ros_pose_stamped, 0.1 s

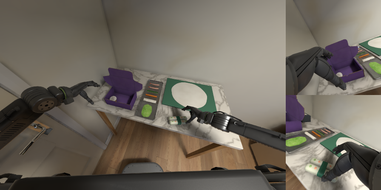R 407 -284 100, 8 42 -91, 100 -6 6, 78, tips 13 -6 104, 20 85 106, 5 85 105, -9 34 55, -18 33 50. L 457 237 278, 21 -42 -88, -95 14 -29, 81, tips 13 10 103, 18 -89 104, 3 -90 105, -11 -90 102, -24 -88 86. Base. Head -2 50. Camera 129 -2 657, 64 -2 -77, -3 -100 0
right_pose: {position: {x: 0.4075, y: -0.2844, z: 0.0996}, orientation: {x: -0.707, y: -0.673, z: -0.176, w: 0.126}}
right_gripper: {position: 0.0776}
right_thumb: {thumb_x: 0.0126, thumb_y: -0.0056, thumb_z: 0.1045}
right_index: {index_x: 0.0203, index_y: 0.0848, index_z: 0.1057}
right_middle: {middle_x: 0.0049, middle_y: 0.0845, middle_z: 0.1051}
right_ring: {ring_x: -0.0086, ring_y: 0.0340, ring_z: 0.0553}
right_little: {little_x: -0.0176, little_y: 0.0331, little_z: 0.0500}
left_pose: {position: {x: 0.4567, y: 0.2372, z: 0.2784}, orientation: {x: 0.613, y: -0.752, z: 0.237, w: 0.054}}
left_gripper: {position: 0.0806}
left_thumb: {thumb_x: 0.0127, thumb_y: 0.0104, thumb_z: 0.1033}
left_index: {index_x: 0.0177, index_y: -0.0891, index_z: 0.1042}
left_middle: {middle_x: 0.0033, middle_y: -0.0895, middle_z: 0.1052}
left_ring: {ring_x: -0.0105, ring_y: -0.0901, ring_z: 0.1021}
left_little: {little_x: -0.0236, little_y: -0.0879, little_z: 0.0857}
base: {forward: 0.0000, left: 0.0000, turn_left: 0.000}
head: {pan: -0.030, tilt: 0.878}

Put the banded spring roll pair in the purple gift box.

right_pose: {position: {x: 0.4108, y: -0.2745, z: 0.0640}, orientation: {x: -0.697, y: -0.683, z: -0.177, w: 0.126}}
right_index: {index_x: 0.0203, index_y: 0.0847, index_z: 0.1057}
right_middle: {middle_x: 0.0048, middle_y: 0.0847, middle_z: 0.1051}
right_ring: {ring_x: -0.0087, ring_y: 0.0337, ring_z: 0.0552}
right_little: {little_x: -0.0182, little_y: 0.0331, little_z: 0.0494}
left_pose: {position: {x: 0.4568, y: 0.2370, z: 0.2784}, orientation: {x: 0.613, y: -0.752, z: 0.237, w: 0.055}}
left_thumb: {thumb_x: 0.0126, thumb_y: 0.0103, thumb_z: 0.1033}
left_index: {index_x: 0.0178, index_y: -0.0890, index_z: 0.1043}
left_middle: {middle_x: 0.0033, middle_y: -0.0895, middle_z: 0.1053}
base: {forward: 0.0000, left: 0.0001, turn_left: 0.000}
head: {pan: -0.028, tilt: 0.878}
